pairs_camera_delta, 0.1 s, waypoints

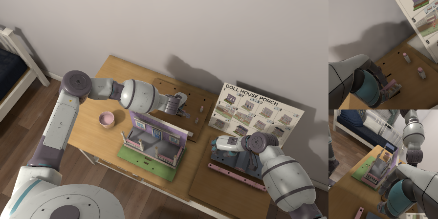R 268 200 1216, 0 45 89, -90 -39 19, 19, tips 21 39 153, 33 78 155, 9 77 154. L 80 -3 1503, -8 47 88, -41 79 -46, 5, tips 23 -43 152, 33 -71 153, 10 -67 154. Base. Camera 1441, 0 -45 -89

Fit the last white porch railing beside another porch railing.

R: position x=+0 y=+0 z=+0 grip=-1 thumb thumb_x=+0 thumb_y=+0 thumb_z=+0 index index_x=+0 index_y=+0 index_z=+0 | L: position x=-10 y=-14 z=-27 rotation rx=-0.2 ry=+2.8 rz=+4.5 grip=-5 thumb thumb_x=+0 thumb_y=-14 thumb_z=-5 index index_x=-1 index_y=+5 index_z=-2 middle middle_x=-1 middle_y=+10 middle_z=-5 | base forward=+0 left=+0 turn_left=-0.1
